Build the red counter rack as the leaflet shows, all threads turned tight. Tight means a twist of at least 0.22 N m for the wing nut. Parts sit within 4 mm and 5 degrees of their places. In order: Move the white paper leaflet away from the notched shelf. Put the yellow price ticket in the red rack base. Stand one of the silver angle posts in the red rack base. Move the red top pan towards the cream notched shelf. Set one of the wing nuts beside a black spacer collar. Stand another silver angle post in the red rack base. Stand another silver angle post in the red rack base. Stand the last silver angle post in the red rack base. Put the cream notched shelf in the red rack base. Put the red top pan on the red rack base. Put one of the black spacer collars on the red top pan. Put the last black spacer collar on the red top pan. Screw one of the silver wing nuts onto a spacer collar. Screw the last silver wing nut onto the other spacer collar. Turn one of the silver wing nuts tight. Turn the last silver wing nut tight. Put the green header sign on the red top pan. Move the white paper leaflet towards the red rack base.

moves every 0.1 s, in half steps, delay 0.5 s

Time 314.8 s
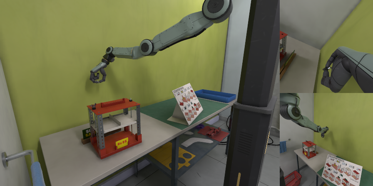C514 R418548525501600500407501463003t522539629i524569631m508553582r486550573e515487493

R518500481500520511500i501496498m500500498r500500498
R521500478499522513500m500501497
R527498477499522513500t500504499i500496498m500501497r500501497
R529498476501524513500m500501497
R533496472502526514500t500505499i500495498r500501498
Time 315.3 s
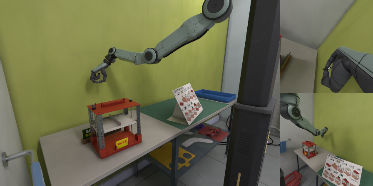C514 R419548523495600500404495474003t522539629i524569631m508553582r486550573e521502488

R541496464500528515500i501495498m500500498r500501498
R546496460498530516500
R548494461498532516500
R557494455498536516500
R568496447496542515500
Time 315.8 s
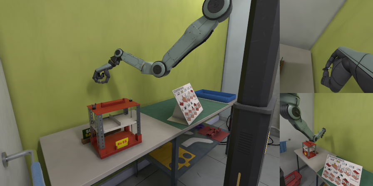C514 R425547517483598503402483495002t522539629i524568630m508554578r486551569e533521478

R579496441492544512500
R585498436489548505500
R590504431484552498500
R593512430481556491500
R595520429479560483500
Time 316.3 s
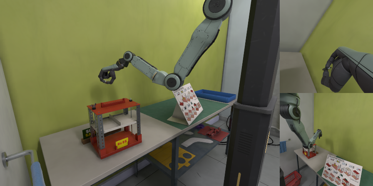C514 R437545507469595510409467525002t522540629i525568630m508554576r486552567e552539461

R590528431478560475500
R582538433479558472500
R565546445482548475500
R546552462488536477500
R524546480493520484500
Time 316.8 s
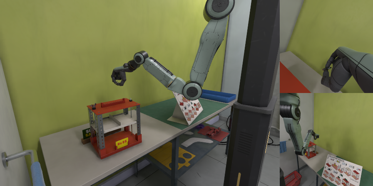C514 R462546489471595513433470567002t522540629i525568630m508554576r486552567e572547445

R506536493
R500524500t501504498i501496498
Rt500503499i500498499m500500501r500499501
R500502500t501502499m500499503r500499503
Rm500499504r500498504
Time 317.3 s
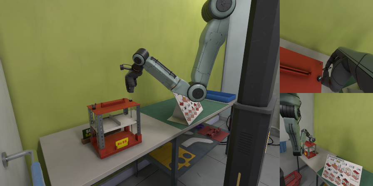C514 R483556473494600506469492595002t522540629i525568630m508554576r486552567e573548440

Rm500499504
hold
hold
R500502500497500499500t500503499m500500501r500500501
R502504499494500501500
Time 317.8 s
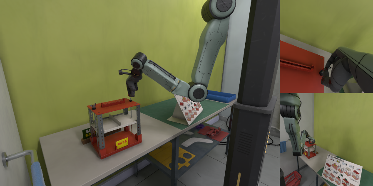C514 R484562472497600505472495596002t522539629i524569630m508553577r486551569e574548440

R502506499494500501500
R503506501496500500500
R500506500497500499500
R500506500
R500508500
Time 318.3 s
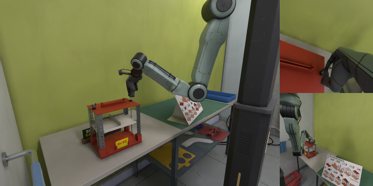C514 R484562472498600504472496596002t523539629i524569630m508552581r486550572e573548440

R500510500
R500508500
R500508500
R500508500
R500508500
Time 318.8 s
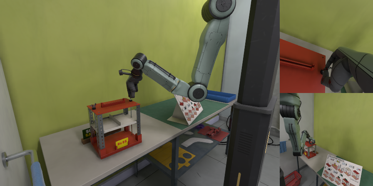C514 R484564472498600500472499596002t523539629i524569630m508552582r486550572e574548440

hold
hold
Rt500502499
Rt500501500i500499500
Rt500499500i500501500
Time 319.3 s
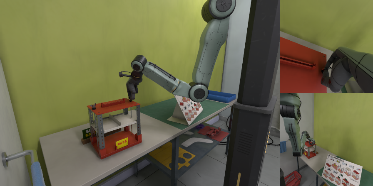C514 R484566472498600500472499596002t523539629i524569630m508552582r486550572e575548440

hold
Rt500499500i500501500
Rt500499500i500501500
Rt500497500i499503500
Rt500493500i499508499m500500502r500500502
Rt500492500i499510499m500500503r500499504
Rt500491500i499512500m500500506r500499505
Rt500493501m500500505r500499505
Rt500497499m500500504
R500498500
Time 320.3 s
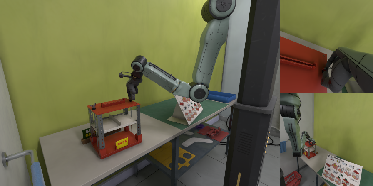C514 R484567472498600500472499596007t522536629i524572631m508552582r486550572e575548440

R500484500m500500501
R500464500
R501448502502496504500m500500501r500500501
R502440504502488505500
R503446503503486507500
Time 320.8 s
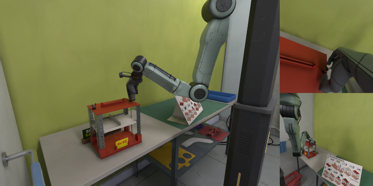C514 R484567472498600500472499596023t522526629i523585630m508552588r486548579e575548440

R502458504504486509500
R501476502504490505500
hold
hold
hold
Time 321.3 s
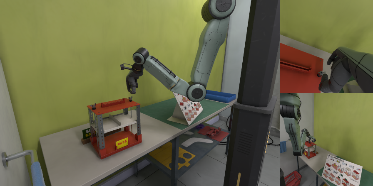C514 R484554472494600501466497594023t522527628i523585630m508552590r486548580e573548440

hold
hold
Rt500500501i499502502
Rt501495508i498509510
Rt501482518i497523518
